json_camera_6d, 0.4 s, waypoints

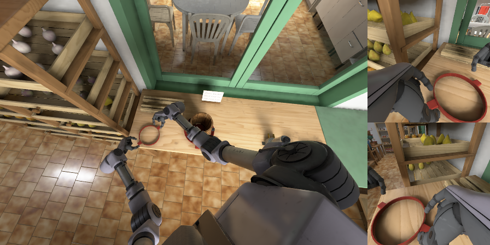R -182 15 877, -28 77 57, -79 -52 33, 24, tips 15 19 124, 23 74 126, 5 43 74, -11 40 66, -27 37 59. L -319 137 828, 53 7 85, 57 72 -41, 24, tips 15 -19 124, 23 -74 126, 5 -44 74, -11 -40 66, -27 -37 59. Base. Head -41 68. Camera 876, 0 -37 -93
{"right": {"position": [-0.182, 0.015, 0.877], "rotation": [-0.551, 0.356, -0.755, -0.786, -0.524, 0.327], "gripper": 0.024, "thumb": [0.015, 0.019, 0.124], "index": [0.023, 0.074, 0.126], "middle": [0.005, 0.043, 0.074], "ring": [-0.011, 0.040, 0.066], "little": [-0.027, 0.037, 0.059]}, "left": {"position": [-0.319, 0.137, 0.828], "rotation": [0.636, -0.695, -0.336, 0.565, 0.715, -0.411], "gripper": 0.024, "thumb": [0.015, -0.019, 0.124], "index": [0.023, -0.074, 0.126], "middle": [0.005, -0.044, 0.074], "ring": [-0.011, -0.040, 0.066], "little": [-0.027, -0.037, 0.059]}, "base": [0.000, 0.000, 0.000], "head": [-0.724, 1.187]}

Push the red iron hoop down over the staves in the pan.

{"right": {"position": [-0.181, 0.020, 0.892], "rotation": [-0.553, 0.356, -0.753, -0.785, -0.526, 0.328], "gripper": 0.025, "thumb": [0.014, 0.020, 0.124], "index": [0.023, 0.073, 0.125], "middle": [0.005, 0.044, 0.074], "ring": [-0.011, 0.040, 0.066], "little": [-0.027, 0.037, 0.059]}, "left": {"position": [-0.319, 0.140, 0.843], "rotation": [0.637, -0.694, -0.336, 0.565, 0.717, -0.408], "gripper": 0.025, "thumb": [0.015, -0.020, 0.124], "index": [0.023, -0.073, 0.126], "middle": [0.005, -0.044, 0.074], "ring": [-0.011, -0.040, 0.066], "little": [-0.027, -0.038, 0.059]}, "base": [0.000, 0.000, 0.000], "head": [-0.724, 1.187]}
